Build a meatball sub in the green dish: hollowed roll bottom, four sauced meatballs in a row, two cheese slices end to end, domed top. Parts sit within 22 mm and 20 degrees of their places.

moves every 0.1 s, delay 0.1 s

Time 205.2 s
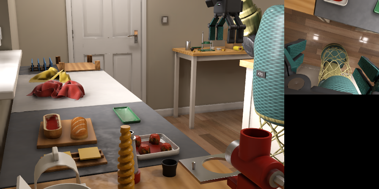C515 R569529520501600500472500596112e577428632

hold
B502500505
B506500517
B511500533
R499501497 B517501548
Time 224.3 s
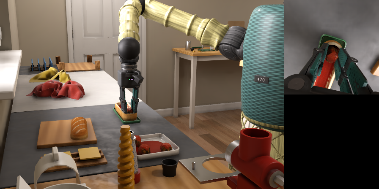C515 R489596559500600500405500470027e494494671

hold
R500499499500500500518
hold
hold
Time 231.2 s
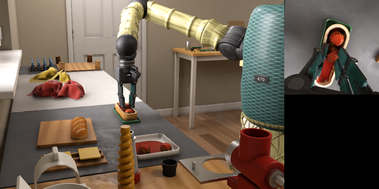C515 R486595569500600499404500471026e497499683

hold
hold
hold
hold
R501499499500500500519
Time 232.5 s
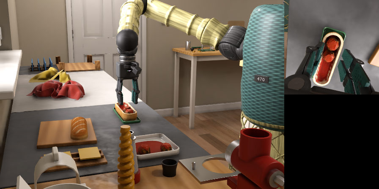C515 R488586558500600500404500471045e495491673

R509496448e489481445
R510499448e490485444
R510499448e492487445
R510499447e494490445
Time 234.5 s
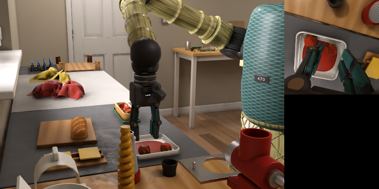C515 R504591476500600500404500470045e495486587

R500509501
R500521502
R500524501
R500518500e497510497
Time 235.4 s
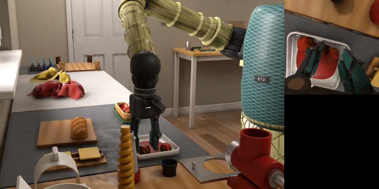C515 R504600476500600500405500470045e494490585

hold
R500499500500500500481
hold
hold
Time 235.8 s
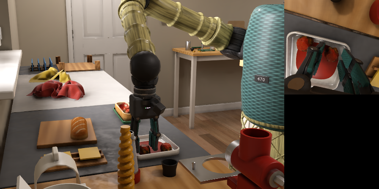C515 R504600476500600500405500470028e494490585

R501500500
hold
hold
R500496500
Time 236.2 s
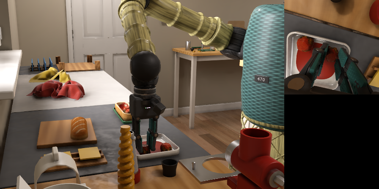C515 R504600476500600500405500470027e494490585

R500487500
R500478502500500500497
R499470508500500500496e501486515
R498473512500500500490e500488518
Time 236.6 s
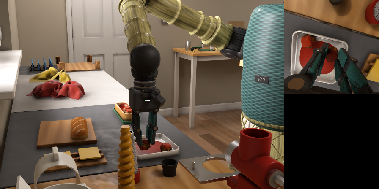C515 R504591478500600500405500470024e495486588

R499485508500500500505e500493510
R500496502500500500506
hold
hold
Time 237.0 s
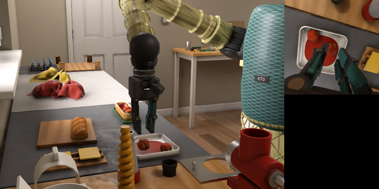C515 R503587479500600500405500470026e495484591

hold
hold
hold
R500500500500500500519
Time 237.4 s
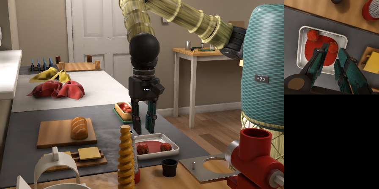C515 R503587480500600500405500470026e495484591

hold
hold
hold
R501501499
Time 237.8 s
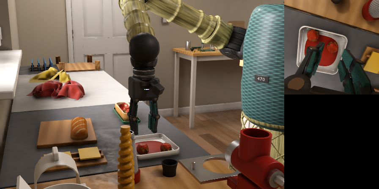C515 R503587480500600500405500470045e494484591

R500514498
R498529497
R498531497e496516489
R500522498e497512493
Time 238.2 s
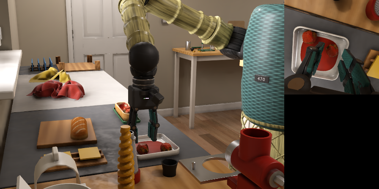C515 R503597479500600500405500470045e494488588

R501511500e499506496
Re499503499
hold
hold
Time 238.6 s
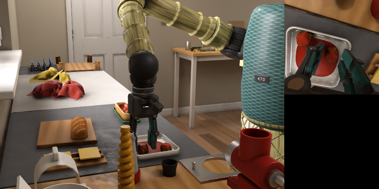C515 R503600479500600500405500470045e493490587

R501500500501500500481
R501500500
hold
hold
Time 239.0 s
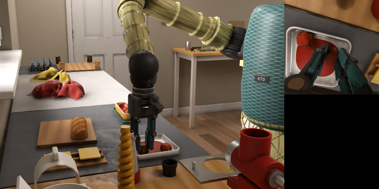C515 R503600479500600501405500470027e493490587

R500499500
R500491500
R500481501
R500472506
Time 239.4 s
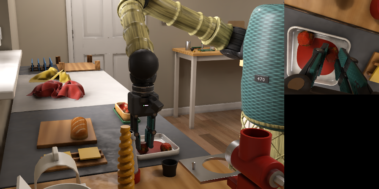C515 R503596479500600500405500470027e494488588

R499470511e501486519
R498479509
hold
R500500500500500500500
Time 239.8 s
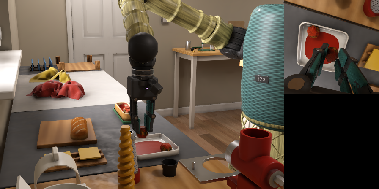C515 R502587482500600500405500470026e494484593

hold
hold
R497497521
R493495541e494493540
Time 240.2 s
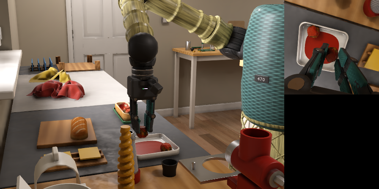C515 R502587485500600500405500470026e494483596

R490494552e492495550
R490497553e494497551
R491499550e496499551
R492500551e497502551
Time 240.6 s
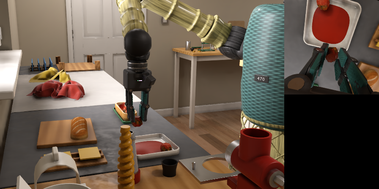C515 R497586508500600499405500470026e491481619

R491499552e499502551
R490500552e501504552
R490500552e503506553
R491499552e505507554
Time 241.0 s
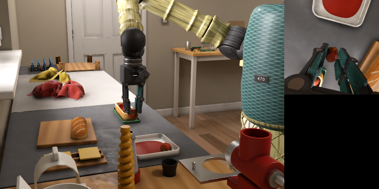C515 R493586530500600499405500470026e491483643

R491499552e506511554
R491500552e508514554
R490501552e510517555
R490500552e513519554
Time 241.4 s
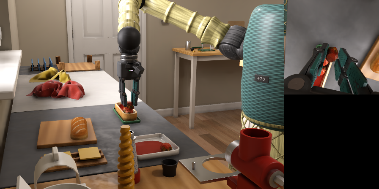C515 R488586553500600499405500470026e494489668

R490501552e515523554
R491505550e515527551
R492514542e512528541
R494521531e508525528
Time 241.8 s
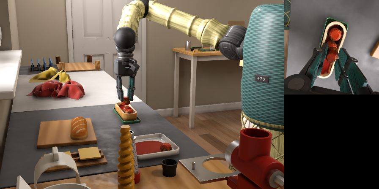C515 R484589574500600499405499470026e500501690

R497521517
R499516506
R501509500
hold
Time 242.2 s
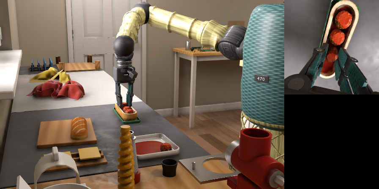C515 R483596579500600500405500470026e501505693

hold
hold
R500499499500500500518
hold
hold
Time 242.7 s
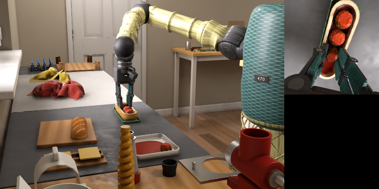C515 R483596579500600500405500470030e501505693

hold
hold
hold
R502491495
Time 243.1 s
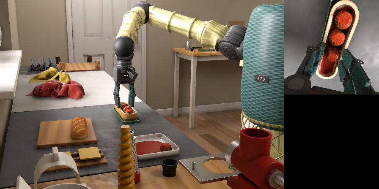C515 R483596578500600500405500470045e501505693

R505476486
R510471473
R515479460e489472461
R518489452e486472451
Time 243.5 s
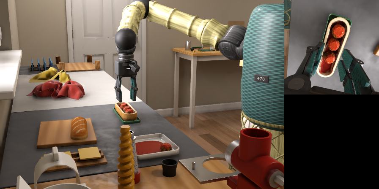C515 R487586568500600500405499470044e498495683

R518497451e486475447
R518499450e487479445
R518499450e490481445
R518500450e492484445
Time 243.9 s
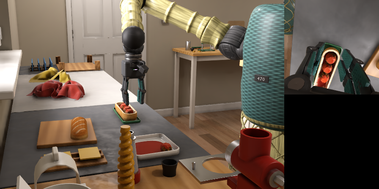C515 R495585546500600501405500470045e493485659

R518500450e494487445
R518500450e496489446
R518500450e498491446
R518500450e500492447
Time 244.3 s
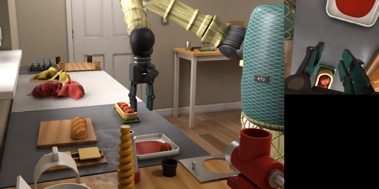C515 R503585525500600501405500470045e492479634

R518499450e501496448
R518500450e503498448
R518500450e505499449
R518501450e506501450
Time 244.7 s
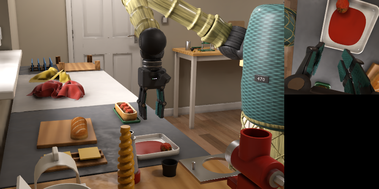C515 R512585503500600501405500470045e493478611

R517502450e508502450
R516507453e508506452
R515514458e507510456
R511516470e505510468
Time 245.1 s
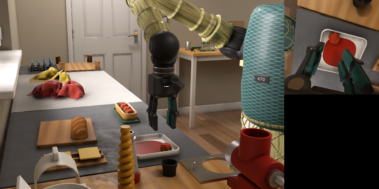C515 R519589483500600501405500470045e497480589

R504508486e502505485
R500501498e499501499
hold
hold
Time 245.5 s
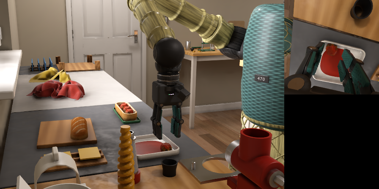C515 R521591479500600500405500470045e498482586

hold
R500512500
R500523501
R499524500e497512494
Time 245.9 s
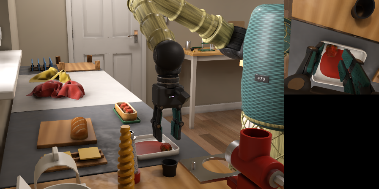C515 R521596479500600500405500470044e497483584

R500517500e497510496
R501507501
R500501500
R500500500
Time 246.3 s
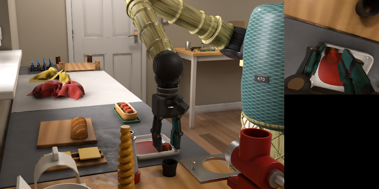C515 R521600479500600500405500470045e496486583

hold
hold
hold
R500500500500500500481
hold
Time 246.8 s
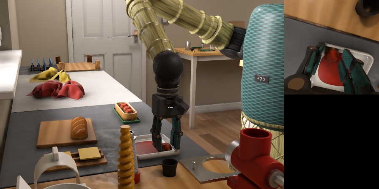C515 R520600479500600500405500470044e496486583

hold
hold
R501494499
R501485499
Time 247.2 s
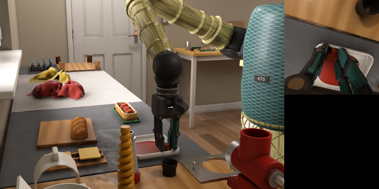C515 R520600479500600500405500470027e497485583

R499476503
R497470510e500486519
R497474511e499490518
R498488506
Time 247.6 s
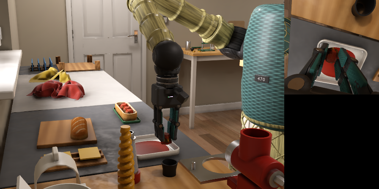C515 R520589482500600500404500470027e497480590

R500498501
hold
hold
R493497520
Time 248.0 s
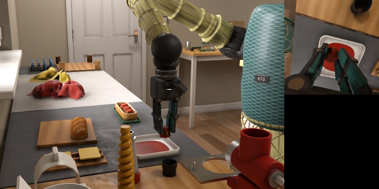C515 R519588482500600500405500470026e497480590

R486494540e492495541
R482494551e490496552
R482497552e491499554
R483499550e494500552
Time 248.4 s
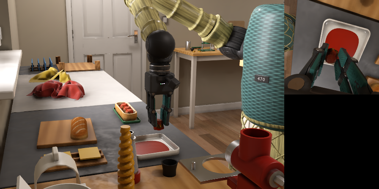C515 R513586500500600499405500470026e493478611

R482500551e496502553
R482499552e497504554
R482500552e499505554
R482500551e501508554
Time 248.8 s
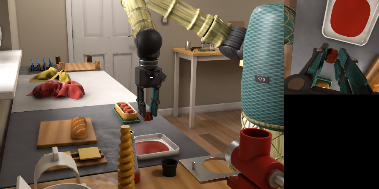C515 R505586522500600499405500470026e491480635

R483500550e502511555
R482500551e505513555
R482500551e507514555
R482500551e510516555
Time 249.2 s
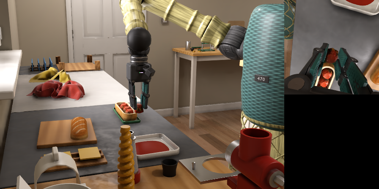C515 R497586544500600499405500470026e493486660

R482499551e512520555
R482500551e513525555
R482500551e515528554
R482502551e517532551
